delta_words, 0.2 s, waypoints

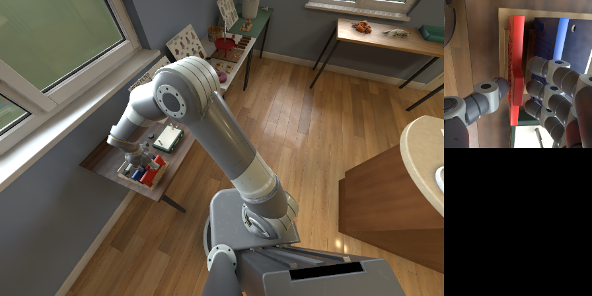R -390 721 321, -11 99 4, -92 -12 36, 20, tips 0 -23 176, 30 21 178, 0 21 178, -30 21 178. Base. Camera 1605, 0 86 51, 100 0 0

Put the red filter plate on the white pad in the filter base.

R right 0 close 7t500504500i500495500m500496500r500496500 B500500500
